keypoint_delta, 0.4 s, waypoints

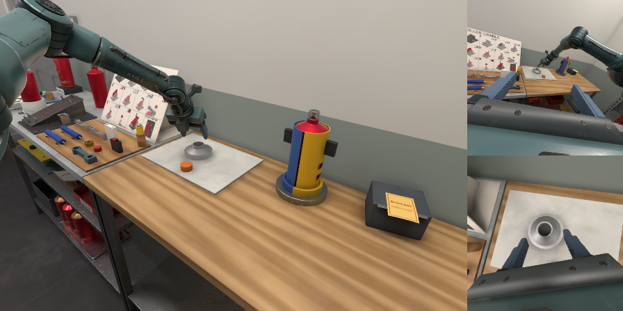R -126 360 809, 15 84 51, 96 -1 -26, 70. L -726 135 512, 89 7 45, 46 -9 -88, 110. Base. Camera 461, 1 48 88, 100 -2 0

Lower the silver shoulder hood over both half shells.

R496503503503498501502498500 L500500500 B500500500
